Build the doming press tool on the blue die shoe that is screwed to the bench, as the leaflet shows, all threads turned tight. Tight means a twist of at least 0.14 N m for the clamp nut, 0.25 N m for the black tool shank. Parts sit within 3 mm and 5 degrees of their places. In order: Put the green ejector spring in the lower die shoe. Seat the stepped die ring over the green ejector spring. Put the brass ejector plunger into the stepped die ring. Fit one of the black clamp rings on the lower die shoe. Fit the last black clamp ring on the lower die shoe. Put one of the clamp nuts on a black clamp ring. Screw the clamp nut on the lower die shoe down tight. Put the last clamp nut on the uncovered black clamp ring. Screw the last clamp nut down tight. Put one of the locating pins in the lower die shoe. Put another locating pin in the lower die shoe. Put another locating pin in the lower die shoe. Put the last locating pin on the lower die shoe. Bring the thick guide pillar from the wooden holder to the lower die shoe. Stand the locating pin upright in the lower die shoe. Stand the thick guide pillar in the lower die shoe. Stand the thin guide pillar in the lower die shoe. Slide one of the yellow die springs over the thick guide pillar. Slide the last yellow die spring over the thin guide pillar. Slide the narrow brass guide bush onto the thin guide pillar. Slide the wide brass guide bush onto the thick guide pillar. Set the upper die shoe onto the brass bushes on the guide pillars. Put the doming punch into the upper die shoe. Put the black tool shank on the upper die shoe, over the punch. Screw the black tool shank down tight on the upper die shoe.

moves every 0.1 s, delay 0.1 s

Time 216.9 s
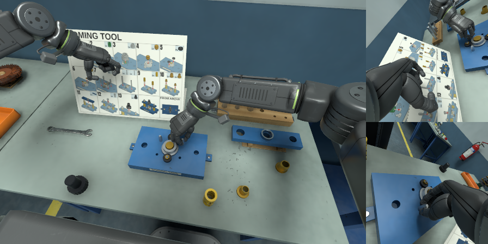C554 R503626319500600500411500454005t513529605i521547606m505546605r492535549l482534544e583564293 L444591356500600500407500462026t513487591i513434592m506463563r491466556l482467550e387550284 E509553

Rt500499500i500502500m500502500
Rt500498500i500503500m500503500
Rt500497500i500503500m500503500
Rt500492500i500509500m500511500r500500502l500499502
Ri499510500m500514500l500499503
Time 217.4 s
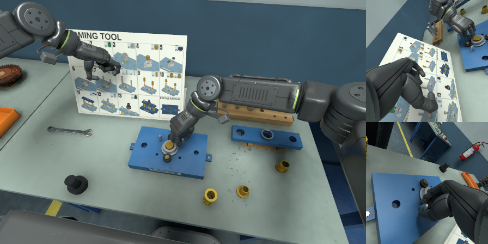C554 R503626319500600500411500454011t513526605i521550606m505548605r492535549l482534544e582564293 L444591356500600500407500462026t513487591i513434592m506463563r491466556l482467550e387550284 E509553

Rm500515501r500498503
Rm500513501r500498503l501498503
Rm500512502r500499503l501499503
Rm500512503
Rm500512503
R499500498r500500501l500500501
R499494498i500499500m501512504r500500501
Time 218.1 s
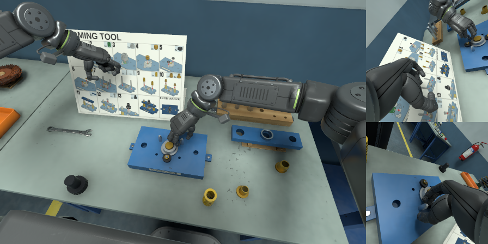C554 R503626320499600500411500454027t513519605i520560606m505557603r492533554l482532549e582564293 L444591356500600500407500462026t513487591i513434592m506463563r491466556l482467550e387550284 E509553

R499483498m501513504
R505472499500504499500r500501501e509481498
R514464501500511499500e521474493
R531467505500518500500m500494499e534476486
R549479508500523500500m500490499e545482478
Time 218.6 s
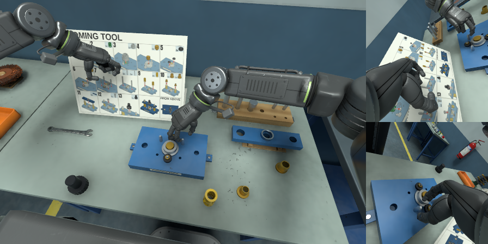C554 R506618320500600500408500460032t513519605i520559606m506570607r492534555l482532550e585559293 L444592356500600500407500462026t513487591i513434592m506463563r491466556l482467550e387550283 E509553

R563490512500525500500m500491499e551489471
R570499514500525500500e550494467
R570501516500525500500e546497466
R570501518500525500500e540498466
R569500521500525500500e534499468
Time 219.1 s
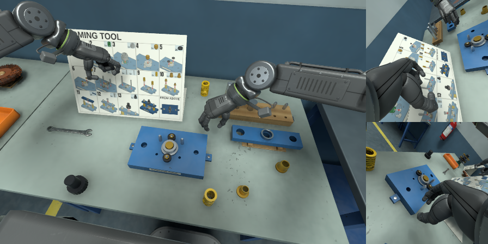C554 R530614325500600501400500493027t513519605i520559606m506560606r492534556l482532550e604553281 L444591356500600500407500462026t513487591i513434592m506463563r491466556l482467550e387550284 E509553

R569499525500525500500e528499471
R569497529500525500500
R568496533500525500500
R566495536500524499500
R564494538500524499500
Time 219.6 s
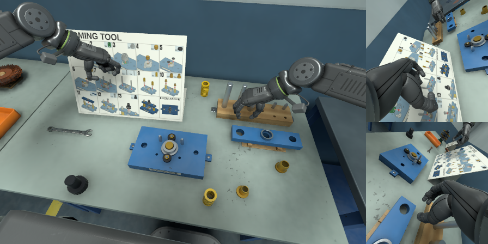C554 R558614336499600500404499528027t513519605i520559606m506559606r492534556l482532550e615554269 L444592356500600500407500462026t513487591i513434592m506463563r491466556l482467550e387550284 E509553

R563493539500524499500e501499500
R563492540500524500500e497498504
R560496539501524500500
R555503537501525499500
R544513529501523499500
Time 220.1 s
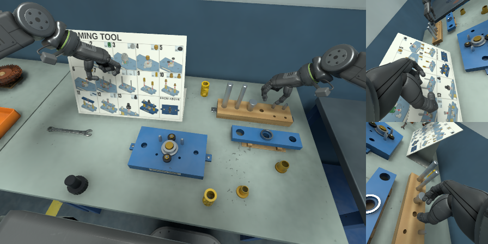C554 R583612351499600500418499558027t513519605i520559606m506559606r492534556l482532550e616554268 L444592356500600500407500462026t513487591i513434592m506463563r491466556l482467550e387550284 E509553

R528523519500519499500
R514524509500513499500
R504517503
hold
hold
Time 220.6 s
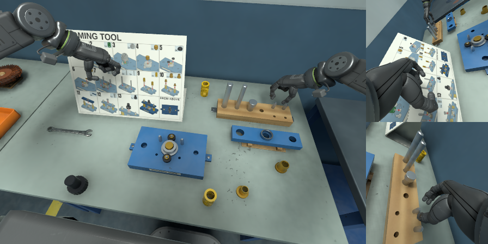C554 R593619358500600499432500574027t513519605i520559606m506559606r492534556l482532550e614558270 L444592356500600500407500462026t513487591i513434592m506463563r491466556l482467550e387550283 E509553

R500500499501500500500
hold
hold
R500513500t500504499i500496499m500496499
R500525501t500506499i500493499m500494499
R500525500t500506500i500494500m500494500
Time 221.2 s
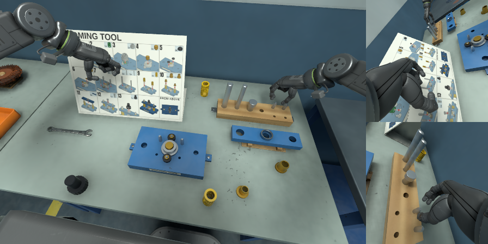C554 R593620358500600500433500574025t513520605i520558606m506559606r492534556l482532550e614558270 L444592356500600500407500462026t513487591i513434592m506463563r491466556l482467550e387550284 E509553

R500515500i500496500m500495500
Rt500503500i500496500m500495500
Rt500505500i500495500m500495500
Rt500505500i500495500m500495500
Rt500505500i500495500m499495500
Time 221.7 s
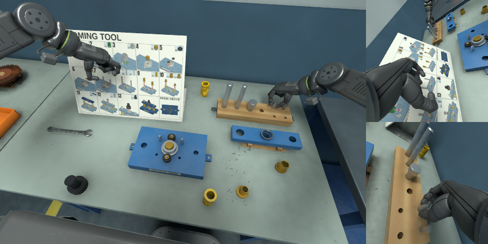C554 R593626358500600500433500574010t513527605i520549605m506550605r492534556l482532550e613562271 L444592356500600500407500462026t513487591i513434592m506463563r491466556l482467550e387550284 E509553

Rt500500499i500500499m499494500
Rt500505498i499498499m500498499
Rt501510497i499496498m500498498r500500498l500501499
Rt501509498i499496499m500500498l501500498
R500497499t501506499r500500497l501500498
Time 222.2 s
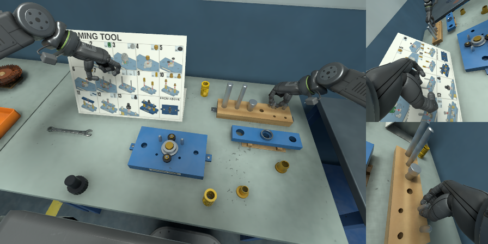C554 R593626358500600500433500574005t513529604i520548605m505546605r492534555l482533549e613562271 L444592356500600500407500462026t513487591i513434592m506463563r491466556l482467550e387550284 E509553

R500494499m500498499l500500498
R500491499r500500498e499492503
R500488499r500500498l500501499e500491500
R500485499t500506498l500501499
R499483497500499500500r500501498l500501499
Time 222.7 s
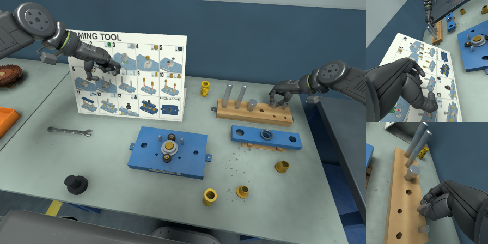C554 R593624358500600500433500574005t513529605i520548606m505546605r492534552l482533547e613560271 L444592356500600500407500462026t513487591i513434592m506463563r491466556l482467550e387550284 E509553

R492481493500495500500l500501499
R482481487500489500500i499495498
R466485477500483500500
R453489469500479500500t501507498l500500499
R444494462500476500500t502508498m500497499r500500499e505493494
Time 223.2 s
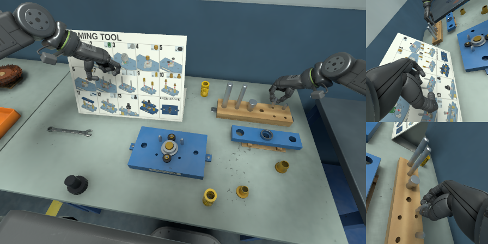C554 R588618355500600501426500567005t512530604i520548605m505546605r492535550l482534545e615557270 L444592356500600500407500462026t513487591i513434592m506463563r491466556l482467550e387550284 E509553

R440496460500475500500
R439496459499474500500
R438496459499474501500
R438496459499474501500
R438496460499474501500e489498514
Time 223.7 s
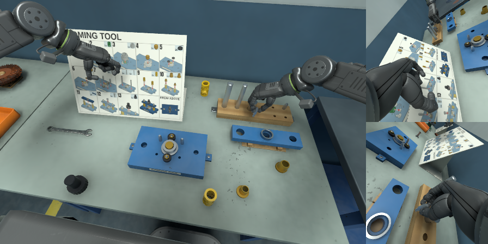C554 R565615341501600501408500539005t512530605i520548605m506546605r492535549l482534544e616554268 L444591356500600500407500462026t513487591i513434592m506463563r491466556l482467550e387550284 E509553

R437495462499474501500e485496518
R436494464500474500500
R435493466500474500500
R435493468500474500500
R434491470499475501500e466500531
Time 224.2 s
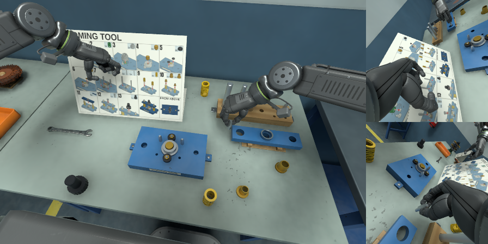C554 R539614327501600501400501504005t512530605i520548605m506546605r492535549l482534544e610553275 L444592356500600500407500462026t513487591i513434592m506463563r491466556l482467550e387550284 E509553

R434490472499475501500e458500533
R433489475500475501500e452498534
R432488477500474501500e447500533
R432487479500474501500e442501531
R433488479500475500500e438502528
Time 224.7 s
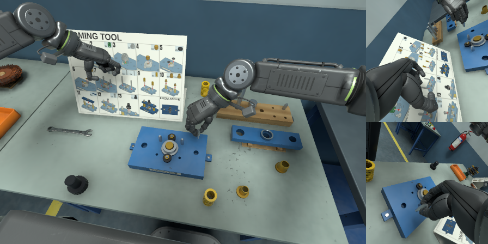C554 R512610317500600500405501469005t512530605i520548605m506546605r492535549l482534544e594552288 L444592356500600500407500462026t513487591i513434592m506463563r491466556l482467550e387550284 E509553

R437494481500475500500e438505523
R444502483500475501500e439508518
R455516486500475501500e445517512
R467527489500476501500e450524508
R480534493501480501500e462526504
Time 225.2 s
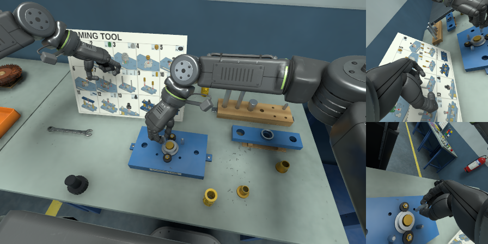C554 R488609311500600500422500438004t512530605i520548605m506546605r492535549l482534544e571554298 L444591356500600500407500462026t513487591i513434592m506463563r491466556l482467550e387550284 E509553

R490534495501485501500e474525501
R497524497e486516500
R500513498
R501505499
hold
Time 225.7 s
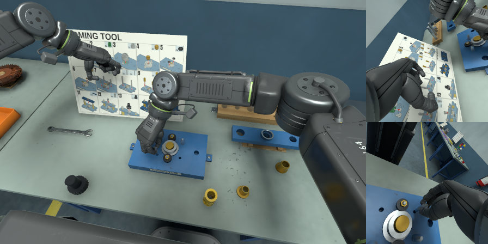C554 R482621309500600500436500424004t512530605i520548605m506546605r492535549l482534544e561563298 L444592356500600500407500462026t513487591i513434592m506463563r491466556l482467550e387550284 E509553

hold
hold
R501500500
R500501500
R500502500
R500503499
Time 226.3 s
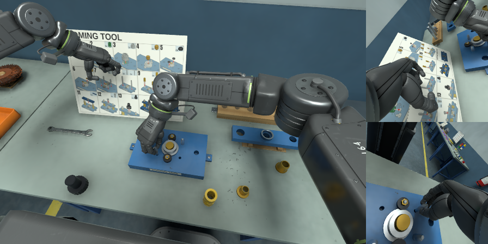C554 R482622310500600500435500424004t512530605i520548605m506546605r492535549l482534544e560563298 L444592356500600500407500462026t513487591i513434592m506463563r491466556l482467550e387550284 E509553

R501505499
R501507499
R502510499
R502512499
R502510499
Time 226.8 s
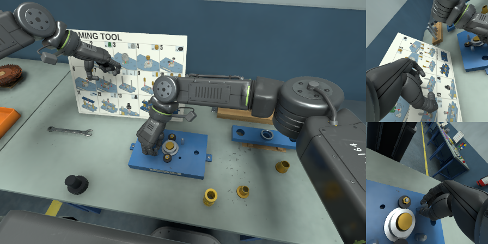C554 R482624310500600500435500424004t512530605i520548605m506546605r492535549l482534544e560564298 L444592356500600500407500462026t513487591i513434592m506463563r491466556l482467550e387550284 E509553

hold
hold
hold
Rt501506498i499496499m500498499
Rt500502500i500499500m500499500
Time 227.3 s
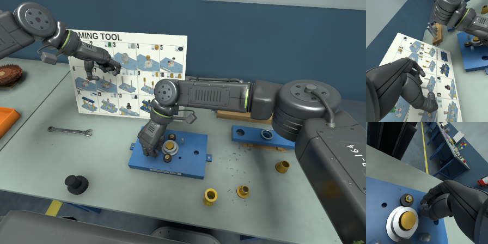C554 R482627310500600500435500424004t512530605i520548605m505546605r492535549l482534544e560566298 L444592356500600500407500462026t513487591i513434592m506463563r491466556l482467550e387550284 E509553

Rt500499500i500501500m500501500
Rt500499500i500501500m500502500
Rt500498500i500502500m500502500
Rt500498500i500503500m500503500
Rt500495500i500505500m500507500r500500501l500500501
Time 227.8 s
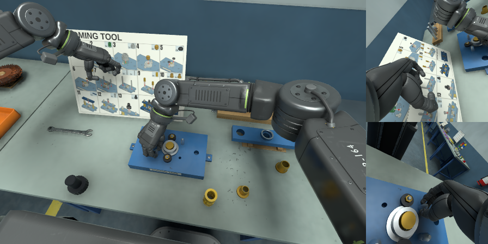C554 R482627310500600500435500424009t512527605i520550606m506548605r492535549l482534544e560566298 L444592356500600500407500462026t513487591i513434592m506463563r491466556l482467550e387550284 E509553

Rt501492500i500509500m500510500l500499503
Rr500500502
Rl500500502
Rm500502500r500500502l500500501
Rl500500501
Rr500500502l500500501
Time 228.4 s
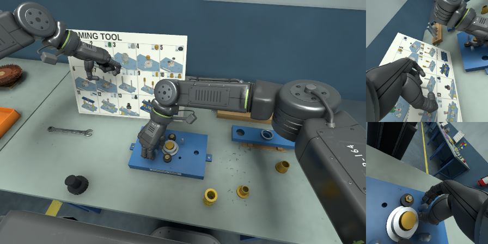C554 R482627310500600500435500424027t513519605i520559606m506559605r492535552l481534548e560566298 L444592356500600500407500462026t513487591i513434592m506463563r491466556l482467550e387550284 E509553

R500499499l501500501
R500496499r500500502
R501487499r500499503l501499502
R502476499500501500500l500500501
R510466502500508500500l500500501e515478502
R521462507500515500500
R539471514500521500500
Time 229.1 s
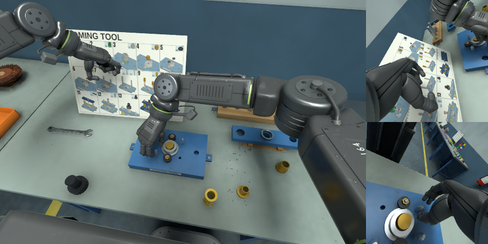C554 R483621310500600500434500425027t513519605i520559606m506559605r492534556l482533550e562563298 L444592356500600500407500462026t513487591i513434592m506463563r491466556l482467550e387550284 E509553

R554482520500523500500
R565493525499524500500e560493484
R569498527499525500500e559494480
R570500527499525500500e557495476
R570501526500525499500e551498475
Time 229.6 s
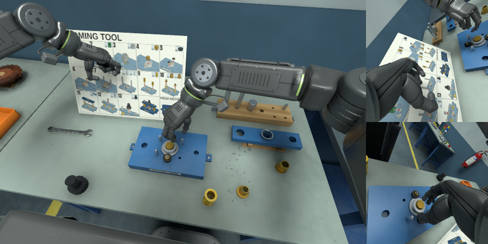C554 R503614318500600500414500449027t513519605i520559606m506559605r492534556l482533550e583557294 L444592356500600500407500462026t513487591i513434592m506463563r491466556l482467550e387550284 E509553

R571501527500524499500e546498474
R571501526500524499500e542498473
R571501527500524500500e537499474
R571500527500524500500e533499474
R571500527500525500500
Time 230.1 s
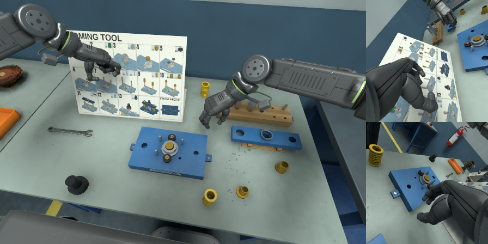C554 R531614329500600500402500481027t513519605i520559606m506559605r492534556l482533550e602556283 L444592356500600500407500462026t513487591i513434592m506463563r491466556l482467550e387550284 E509553

R571500527500525499500
R570501526500525499500
R570501527500524499500e516501482
R570501527500524500500e512500486
R570501527501524500500
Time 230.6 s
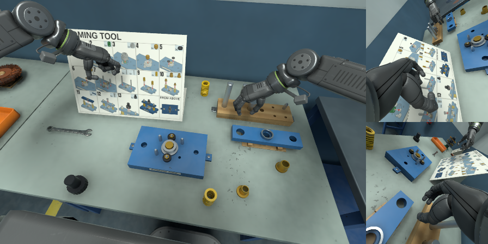C554 R559614340500600500401500515027t513519605i520559606m506559605r492534556l482533550e612556273 L444591356500600500407500462026t513487591i513434592m506463563r491466556l482467550e387550284 E509553

R571501527501525499500
R571501527501525499500
R569501527500524499500
R566502526500523500500
R552509520500519499500
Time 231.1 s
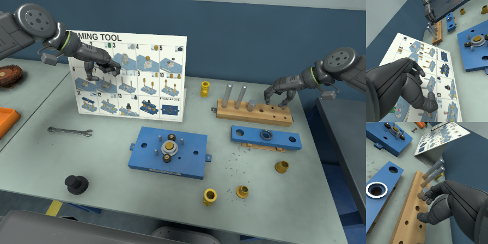C554 R588615351500600500412500547027t513519605i520559606m506559605r492534556l482533550e615558269 L444592356500600500407500462026t513487591i513434592m506463563r491466556l482467550e387550284 E509553

R535515514501515499500
R519514507501510499500
hold
hold
hold
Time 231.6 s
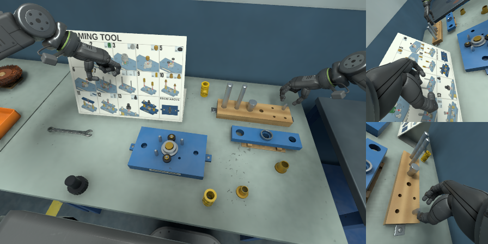C554 R603619356499600500423500564027t513519605i520559606m506559605r492534556l482533550e613561271 L444592356500600500407500462026t513487591i513434592m506463563r491466556l482467550e387550283 E509553

hold
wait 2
R498499499
Re498497504
hold
hold
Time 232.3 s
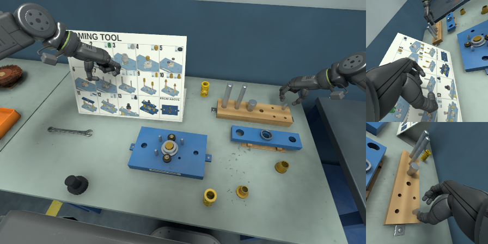C554 R602620356500600500424500564027t513519605i520559606m506559605r492534556l482533550e613561271 L444592356500600500407500462026t513487591i513434592m506463563r491466556l482467550e387550284 E509553

hold
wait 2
Li500500501
Lt501504506i501495508m499500510
Lt501512512i502486513m498489529
Lt502519511i505481510m499463539
